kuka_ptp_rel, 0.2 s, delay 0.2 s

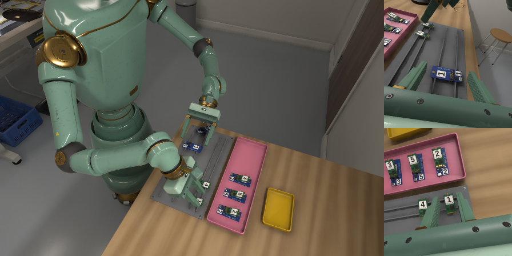R joints 52 41 -24 94 74 -100 -133, 644 -343 41, 52 5 -85, 9 -100 -1, 33. L joints 68 12 -68 82 -105 48 -52, 536 -147 39, 7 -88 -47, -100 -7 0, 81. Torso joints 219. Camera 785 -662 732, -30 60 -74, 89 45 0

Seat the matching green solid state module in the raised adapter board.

R: PTP_REL {A1 -0.73, A2 -0.09, A3 0.24, A4 -0.41, A5 -0.42, A6 1.55, A7 -0.89}
L: PTP_REL {A1 -0.53, A2 -0.15, A3 -0.09, A4 -0.53, A5 0.27, A6 -0.35, A7 -0.78}
